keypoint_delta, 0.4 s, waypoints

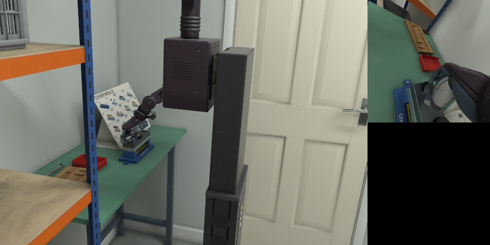R -229 569 1515, 0 100 1, -91 0 -42, 2, tips 15 30 89, 15 52 91, 6 37 54, -8 34 49, -18 34 44. Base. Camera 663, 1 30 96, 100 -4 0

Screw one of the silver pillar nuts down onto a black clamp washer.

R502502501497500486503500510t500506497i501493497m500501499r500500499l500501499 B500500499
